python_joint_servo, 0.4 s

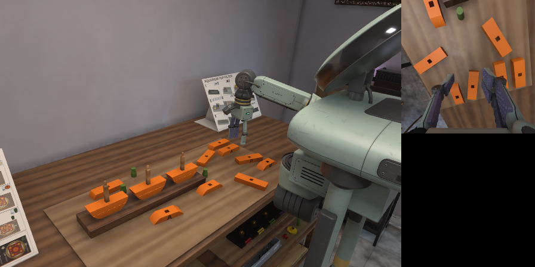R joints 86 107 -71 104 -68 103 -48, 617 -226 148, 0 1 -100, 95 -31 0, 58. Torso joints 589. Base. Camera -35 686 654, 63 -66 -41, -71 -71 6
arm.servo_j([1.494, 1.875, -1.235, 1.808, -1.179, 1.803, -0.842])
arm.gripper.move(0.058)
torso.move(0.589)
base.move(0.000, 0.000, 0.000)

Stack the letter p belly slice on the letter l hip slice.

arm.servo_j([1.584, 1.784, -1.358, 1.754, -1.322, 1.737, -1.001])
